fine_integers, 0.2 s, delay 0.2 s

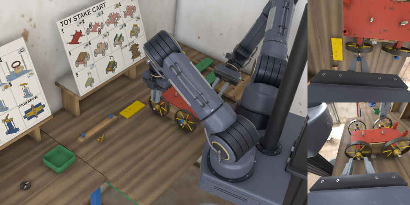R 265 -296 880, 17 82 -54, 98 -21 0, 33. L 454 -85 913, 1 0 -100, -98 21 -1, 11. Base. Camera -79 1102 1967, 32 -70 -64, -89 -46 6
26531,-29610,88039,-18072,-14634,-9894,3277,45382,-8455,91291,-19706,24427,-68,1088,0,0,0

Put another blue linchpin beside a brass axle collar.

26534,-29616,88040,-18066,-14651,-9891,3277,45415,-8434,91003,-19757,24393,-56,0,3,-2,2
